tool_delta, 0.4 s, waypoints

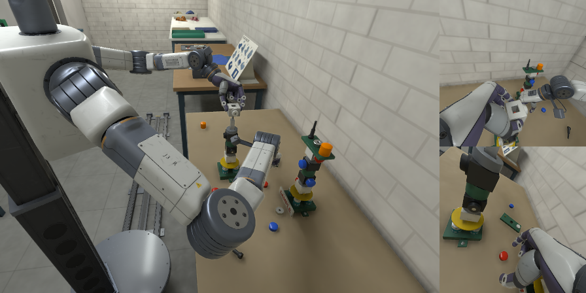R 172 570 633, 0 100 -1, 40 1 92, 44, tips 15 6 125, 15 86 126, 6 44 74, -10 40 66, -22 39 60. L 59 361 738, 10 72 -68, -99 0 -15, 22, tips 16 -21 124, 15 -72 125, 6 -45 63, -10 -43 56, -22 -42 51. Base. Camera 669, 1 59 81, 100 -3 0

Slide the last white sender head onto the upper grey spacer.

R500500500500500500499t500500500i500500500m500500500r500500500l500500500 L494500507500501502485t500479495i503520494m500500500r500501500l501501500 B500500500
